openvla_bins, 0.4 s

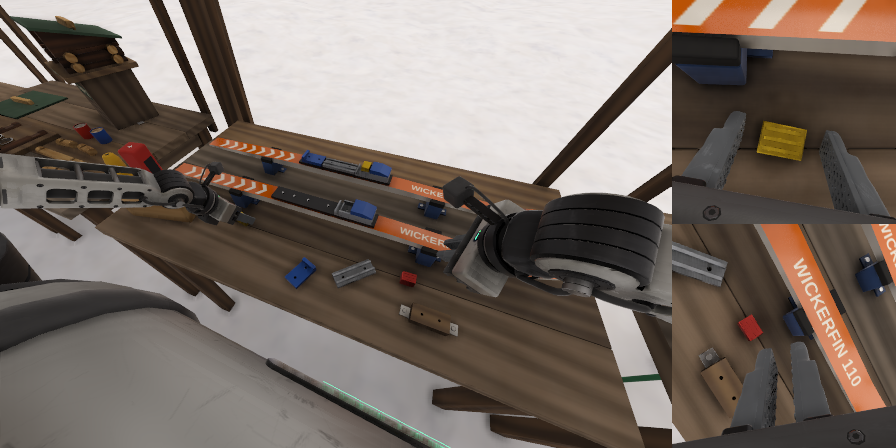R 192 45 381, -3 15 99, 58 -81 14, 13. L -270 -25 642, 27 21 94, 85 42 -33, 59. Base. Head 23 52. Camera 518, 0 -62 -78

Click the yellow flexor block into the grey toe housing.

128 128 128 128 128 128 30 128 128 128 128 128 128 43 128 128 128 128 128
